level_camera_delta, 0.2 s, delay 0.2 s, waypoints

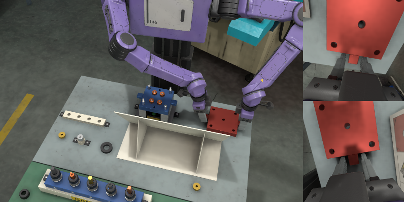R 244 1131 865, 30 95 -9, -26 -1 -96, 40. L 407 1131 820, 0 100 -1, 25 0 97, 40. Base. Camera 1975, 0 77 64, 100 0 0

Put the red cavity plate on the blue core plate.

R500499499501499500460 L500500500501500501460 B500500500
